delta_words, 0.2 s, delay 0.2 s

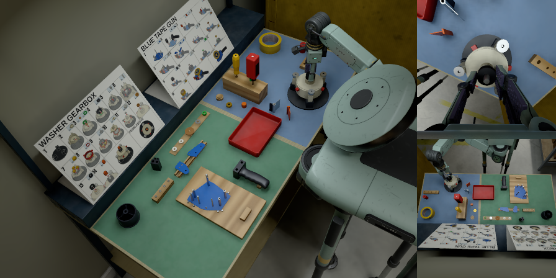R 302 1213 1200, 0 100 0, 8 0 100, 37. Base. Camera 1343, -8 80 59, 100 10 0

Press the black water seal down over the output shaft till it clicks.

R down 5 tipaway 0 close 10 B500500500
